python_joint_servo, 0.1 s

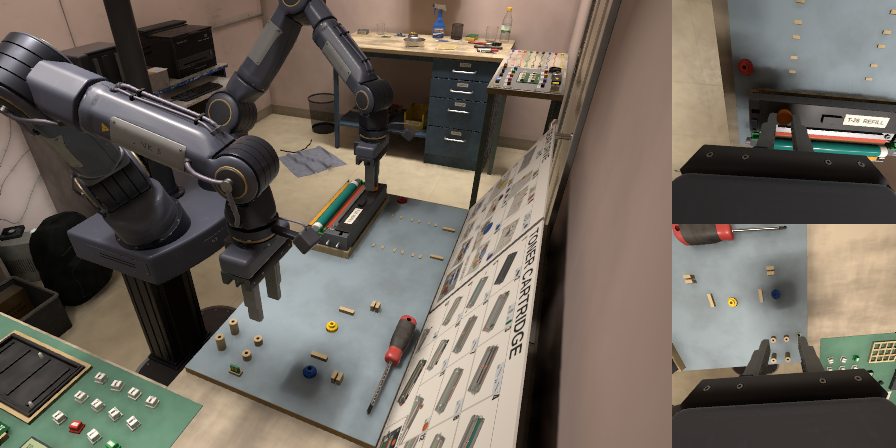R joints 27 29 27 83 -34 73 7, 502 -336 167, 0 0 -100, 0 -100 0, 40. L joints 6 31 13 100 -33 55 26, 470 207 94, 0 0 -100, 1 -100 0, 20. Torso joints 517. Base. Camera 818 -738 636, -36 75 -55, 91 42 -2
right.servo_j([0.476, 0.498, 0.468, 1.446, -0.599, 1.274, 0.126])
right.gripper.move(0.040)
left.servo_j([0.107, 0.542, 0.223, 1.752, -0.569, 0.967, 0.446])
left.gripper.move(0.020)
torso.move(0.517)
base.move(0.000, 0.000, 0.000)

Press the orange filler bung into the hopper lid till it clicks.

left.servo_j([0.109, 0.551, 0.218, 1.757, -0.574, 0.953, 0.448])
left.gripper.move(0.000)
